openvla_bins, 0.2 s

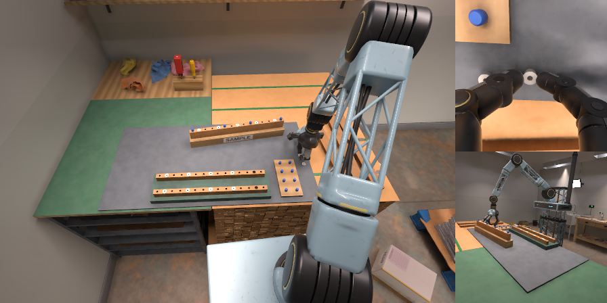R 373 11 1124, 0 60 80, -4 -80 60, 13, tips 0 -21 176, 30 121 160, 0 16 178, -30 120 160. Camera 938, 0 -60 -80

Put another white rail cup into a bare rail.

113 124 110 128 128 128 0 128 128 128 128 124 130 128 128 128 128 125 130
